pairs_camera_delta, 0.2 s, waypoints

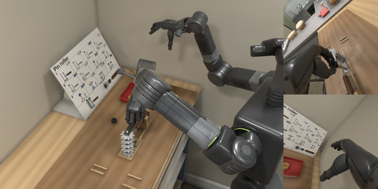R 89 -256 1510, -31 55 77, -72 -67 19, 96, tips 15 -12 123, 21 106 124, 4 106 125, -13 107 122, -28 104 102. L -35 104 1344, -1 77 64, 33 -60 73, 20, tips 16 -29 124, 23 -65 125, 6 -63 125, -10 -41 63, -21 -39 57. Base. Camera 1100, 1 -77 -64

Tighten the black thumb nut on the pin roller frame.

R: position x=+0 y=+0 z=-1 rotation rx=+0.1 ry=+0.0 rz=+0.0 thumb thumb_x=+0 thumb_y=+0 thumb_z=+0 index index_x=+0 index_y=+0 index_z=+0 ring ring_x=+0 ring_y=+0 ring_z=+0 | L: position x=+0 y=+0 z=+0 rotation rx=-0.7 ry=+37.2 rz=+30.9 grip=-15 thumb thumb_x=+0 thumb_y=-15 thumb_z=-4 index index_x=-1 index_y=+9 index_z=-2 middle middle_x=+0 middle_y=+7 middle_z=-2 ring ring_x=+0 ring_y=+0 ring_z=-5 little little_x=+0 little_y=-1 little_z=-3 | base forward=+0 left=+0 turn_left=+0.0
